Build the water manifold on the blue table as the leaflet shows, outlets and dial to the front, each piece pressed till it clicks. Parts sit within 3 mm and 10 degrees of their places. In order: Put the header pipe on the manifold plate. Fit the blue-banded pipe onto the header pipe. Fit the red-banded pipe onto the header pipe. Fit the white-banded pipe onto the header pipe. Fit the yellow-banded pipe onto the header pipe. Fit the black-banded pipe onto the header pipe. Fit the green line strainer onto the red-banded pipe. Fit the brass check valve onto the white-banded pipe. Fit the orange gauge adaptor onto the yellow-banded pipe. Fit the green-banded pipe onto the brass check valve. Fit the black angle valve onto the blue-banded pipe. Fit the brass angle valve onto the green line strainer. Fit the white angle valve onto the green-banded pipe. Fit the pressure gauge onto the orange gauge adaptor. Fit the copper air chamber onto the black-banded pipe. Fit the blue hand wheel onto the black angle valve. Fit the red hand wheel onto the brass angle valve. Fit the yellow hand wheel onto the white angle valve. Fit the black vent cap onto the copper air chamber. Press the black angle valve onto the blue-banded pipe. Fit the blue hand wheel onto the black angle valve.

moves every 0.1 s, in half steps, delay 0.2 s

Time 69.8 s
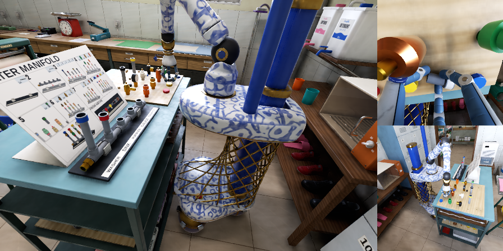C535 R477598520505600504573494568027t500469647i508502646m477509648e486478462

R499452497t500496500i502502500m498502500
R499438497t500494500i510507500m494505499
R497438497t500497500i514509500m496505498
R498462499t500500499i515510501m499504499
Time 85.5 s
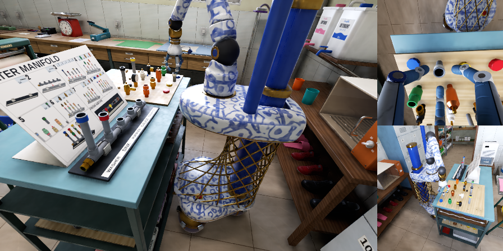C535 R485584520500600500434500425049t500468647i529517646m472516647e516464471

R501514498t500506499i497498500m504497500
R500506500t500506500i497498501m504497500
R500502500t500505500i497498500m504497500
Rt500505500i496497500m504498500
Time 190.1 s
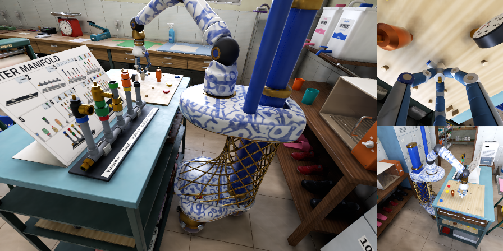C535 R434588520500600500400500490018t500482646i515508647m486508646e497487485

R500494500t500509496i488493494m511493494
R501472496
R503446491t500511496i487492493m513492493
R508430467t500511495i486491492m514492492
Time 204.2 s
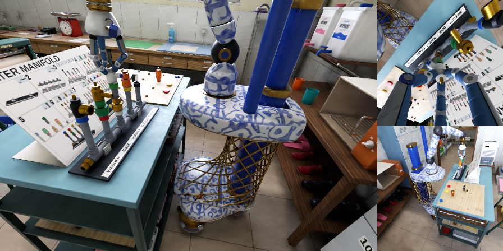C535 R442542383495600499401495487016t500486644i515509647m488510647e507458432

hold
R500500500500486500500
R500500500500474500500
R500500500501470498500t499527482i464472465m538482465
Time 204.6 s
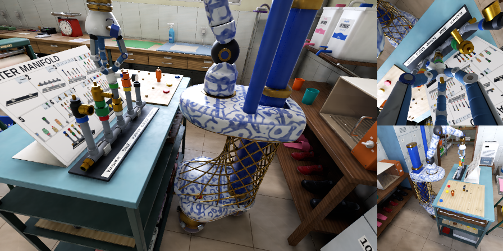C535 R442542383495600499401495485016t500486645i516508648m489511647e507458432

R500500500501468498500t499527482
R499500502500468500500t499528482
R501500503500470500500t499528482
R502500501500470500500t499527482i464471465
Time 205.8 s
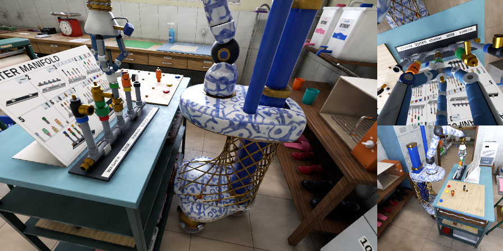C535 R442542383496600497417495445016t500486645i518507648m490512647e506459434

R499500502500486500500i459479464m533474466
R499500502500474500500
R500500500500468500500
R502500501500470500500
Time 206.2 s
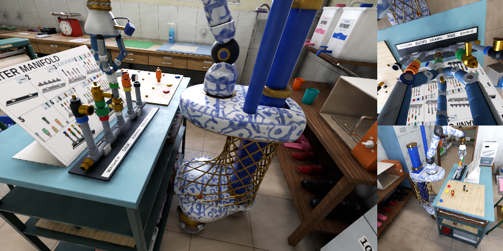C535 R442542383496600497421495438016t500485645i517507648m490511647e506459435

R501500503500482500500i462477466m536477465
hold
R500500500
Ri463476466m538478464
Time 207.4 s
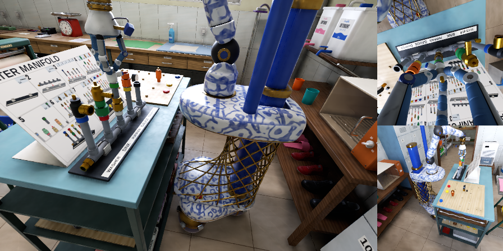C535 R442542383496600497416495447017t500485645i519506648m492513647e506459434

R501500498500536500500
R500500500502536501500
R500500500502536501500
R500500500500536500500
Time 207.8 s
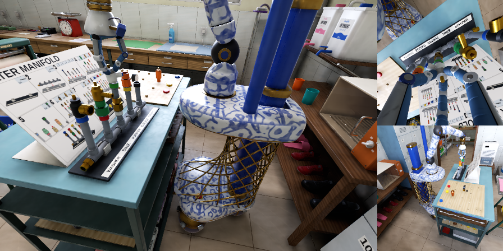C535 R442542383496600498404495471017t500485645i519506648m492513647e507458432

R500500500499534502500
R500500500499522502500
R500500500500508500500
hold
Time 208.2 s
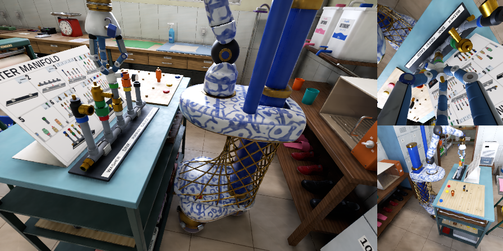C535 R442542383495600500400495495017t500486645i519506648m492513647e508458431

hold
R500498500
R500496500
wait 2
R500500500
hold
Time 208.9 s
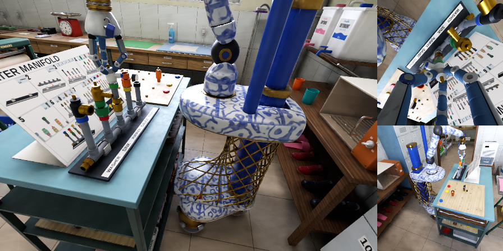C535 R442542383495600500400495496016t500485645i518506648m491512647e508458431

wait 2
Rt500526483i460481467m532477468
Rt500515491i472488481m520484482
Rt500498499i493500495m498494496
Rt500489502i504506499m487500500
Rt500488502i505507499m487503500
Rt500489502i506507500m487504501
Rt500496501i503503500m495502501
Rt500498501m499500501
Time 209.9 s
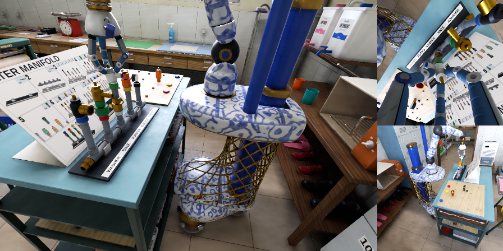C535 R442542383495600500400495496029t500477646i520511646m482512646e508458431

R502500501i500499500
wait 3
Rt500503501i497499501m504497500
Rt500504500i496498500m505497499
Rt500505500i496498500m505497500
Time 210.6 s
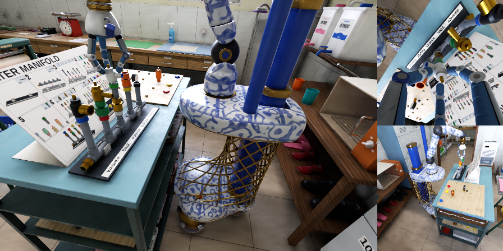C535 R442542383495600500400495496036t500474646i523513646m477513647e508458431

Rt500506500i495497500m505497500
Rt500505500m504498500
Rt500505500i496498500m505497500
Rt500505500i500500499m505497500
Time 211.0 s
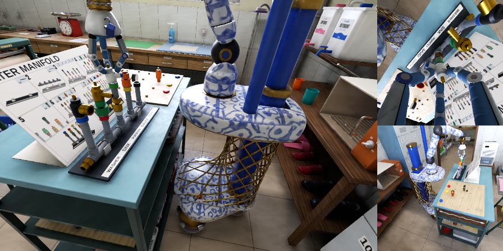C535 R442542383495600500400495496025t500480647i519511647m482510647e508458431

Rt500500499m502499500
Rt500507497i489494495m509495495
Rm508495495
Rt500507497m508496495
Rt500507497i488494495m509495495
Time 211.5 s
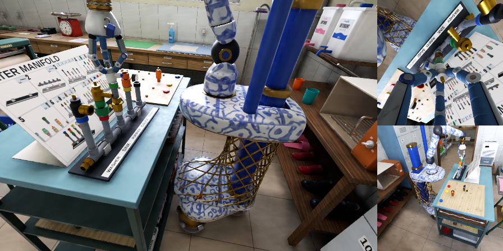C535 R442542383495600500400495496018t500484646i517510646m487508647e508458431

Rt500508496i487493494m511495494
Rm512494493
Rt500509496i486492493m513493493
Rt500509496i484491492m514493492
Rt500510495i483491491m515492491
Rt500511495i482490491m517492490
hold
Rt500512494i480489489m519491488
hold
Rt500513493i479489487m521490487
R500496500
R500494500
R500490500t500514493i477488487m522489486
R500488500t500516491i475487484m525488483
Rt500517491i474486483m526488482
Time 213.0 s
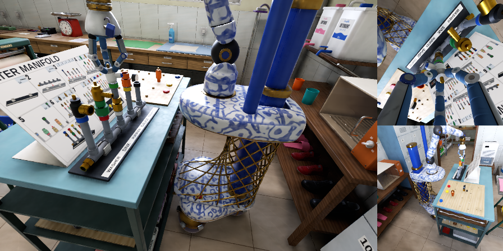C535 R442542383495600500400495496016t500485645i516509646m486507646e508458431

Rt500518490i473486482m527487481
hold
Rm527488481
R500502500
R500510500
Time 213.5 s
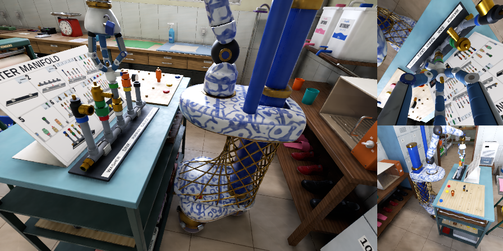C535 R442540383495600500400495496016t500486645i516509646m487507646e508458431

R500518500t500513494i478489488m522491486
R502524501i478489487
R502530501t500516491i476486484m523487484
R500534500t500517490i473484482m525485482
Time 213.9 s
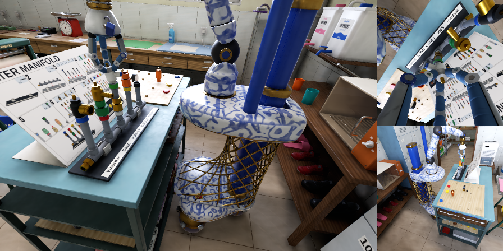C535 R442541383494600499400494496016t500486645i516510646m487508646e508458431

R499536502t500516491
R499536502
hold
hold
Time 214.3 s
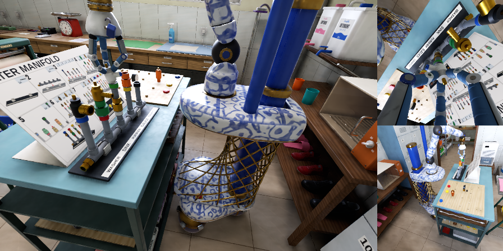C535 R442542383494600499400494496016t500489643i517512646m486510646e508458431

R500536500t500518490i469479478m529481477
R500538500t500523485i463476470m535477469
Rt500524485i463475469m536477468
R499540502i462475468m536477467
hold
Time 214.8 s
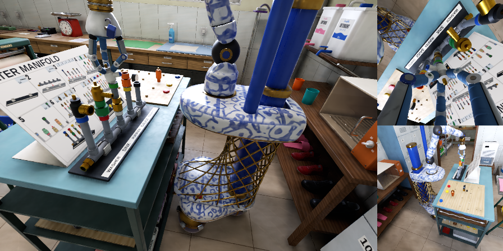C535 R442542383493600499400493496016t500489643i517513646m486511646e508458431

hold
R499516502
R499496502
R499490502
R502490501
R500494500t500522487i467480476m531481475
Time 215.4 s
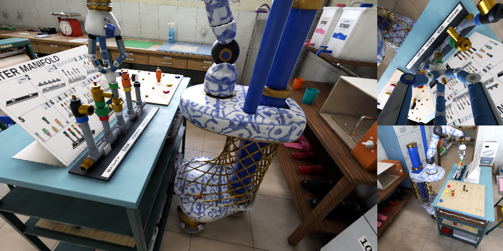C535 R442542383495600499400495496016t500488644i516511646m486509646e508458431

Rt500522487i468481477m530482476
Rt500525484i465480472m533481471
Rt500527481i463478468m536479467
Rt500526483i464479471m535480470
R500506500t500524485i466481474m532482473
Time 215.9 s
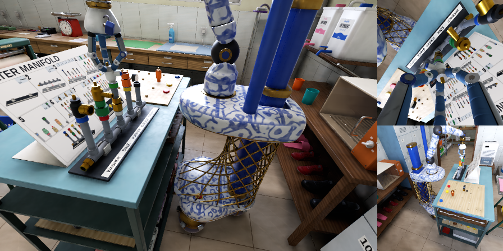C535 R442541383495600500400495496016t500487645i516510646m486508646e508458431

R500516500t500522486i468482476m530483475
R500522500t500521488i470482478m529483477
R501526503t500519489i471482479m528483478
R499532502t500518490i471482480m527483479
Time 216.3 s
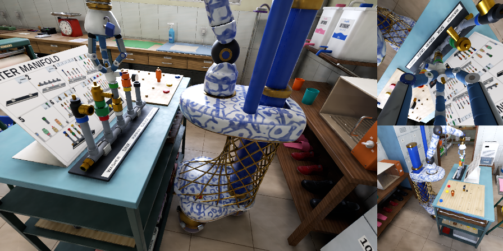C535 R442541383495600499400495496016t500487644i516510646m486509647e508458430

R500536500i472483481m527484480
R500536500t500517491
Rm526483481
Rt500515492i473482482
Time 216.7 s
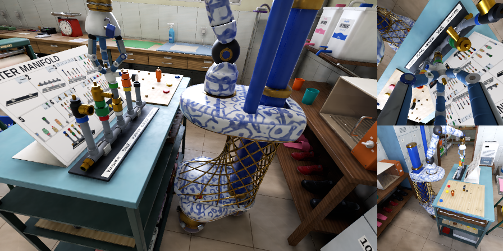C535 R442542383494600499400494496016t500488643i516512646m486510647e507458430

Rm526483481
Rt500518490i469480478m530481477
Rt500521488i467478475m532480474
R499534502i466478474m533480473
Rt500521487
Rm533479472
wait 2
R501538503t500524485i463476469m536478468
R501540503t500524484i463476468m536477467
R499542502
hold
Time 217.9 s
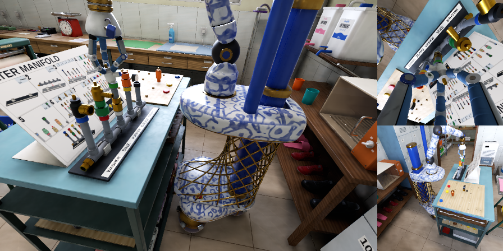C535 R442542383493600499400493496016t500489643i517512646m486510647e508458430

hold
R500518500
R500498500
R502496501
hold
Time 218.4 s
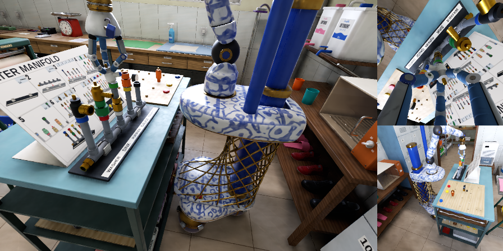C535 R442542383494600499400494497016t500488643i516512646m486509647e508458430

Rt500524485i465478472m534479470
Rt500519489i470481478m529482477
Rt500522487i467479475m532481473
Rt500525484i464478470m535479469
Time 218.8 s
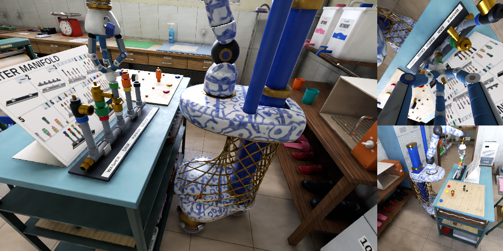C535 R442541383495600500400495496016t500488644i516511646m486508647e508458430

R499502502500498500500t500526482i463477468m536479466
R497502501500488500500
R498502499500476500500
R500502500500472500500
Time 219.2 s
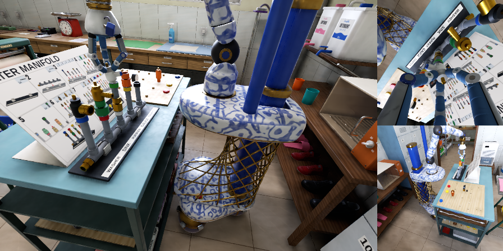C535 R442541383495600499400495495016t500487644i516510646m486508647e508458430

R500502500500472500500
R499502502500482500500
hold
hold
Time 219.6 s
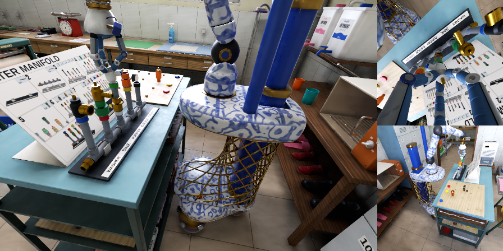C535 R442541383495600499403495476016t500487644i516511646m485508647e508458431

R500502500502510501500
R500502500502524501500
R500502500500530500500
R500502500500530500500
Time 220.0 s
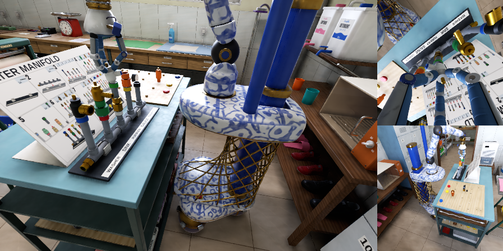C535 R442541383495600499402495480016t500487644i516510646m486508647e508458431

R500502500500532500500
R500502500500532500500
R500502500500532500500
R500502500499528502500
